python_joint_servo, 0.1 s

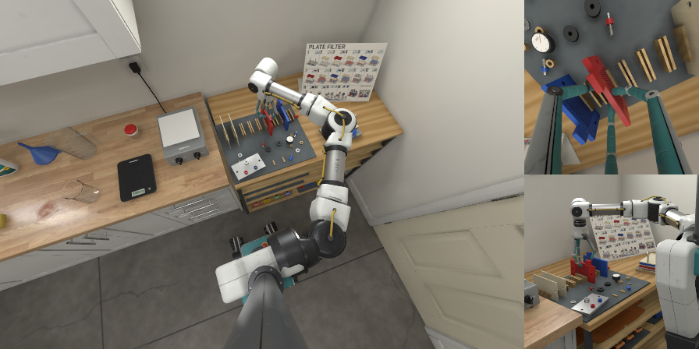R joints 98 40 -95 77 93 -90 9, 697 -294 89, 0 -2 -100, 88 48 -1, 31, tips 0 -30 200, 5 3 197, -26 14 200. Torso joints 336. Base. Camera 72 -28 975, 33 -13 -93, -36 -93 0
arm.servo_j([1.702, 0.690, -1.658, 1.351, 1.617, -1.564, 0.160])
arm.gripper.move(0.031)
arm.move_thumb(0.000, -0.030, 0.200)
arm.move_index(0.005, 0.003, 0.197)
arm.move_middle(-0.026, 0.014, 0.200)
torso.move(0.336)
base.move(0.000, 0.000, 0.000)

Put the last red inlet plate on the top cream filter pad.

arm.servo_j([1.702, 0.691, -1.657, 1.352, 1.617, -1.564, 0.161])
arm.gripper.move(0.036)
arm.move_thumb(0.000, -0.029, 0.200)
arm.move_index(-0.015, -0.008, 0.186)
arm.move_middle(-0.025, 0.014, 0.200)
